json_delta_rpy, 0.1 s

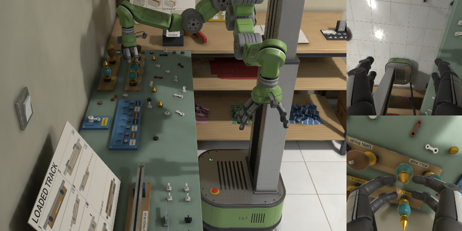R 565 -122 97, 0 0 -100, -34 94 1, 30, tips 19 -23 130, 18 23 131, -18 22 131, -18 -22 130. L 54 565 209, 0 0 -100, 100 7 0, 126, tips 18 74 147, 18 -74 147, -18 -74 147, -18 74 147. Base. Camera 348 1728 1016, 0 -83 -56, -100 0 -1

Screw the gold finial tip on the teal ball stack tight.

{"right": {"position": {"x": -2.4, "y": 2.6, "z": 0.1}, "rotation": {"roll": 0.0, "pitch": 0.0, "yaw": 12.9}, "grip": 0.23}}
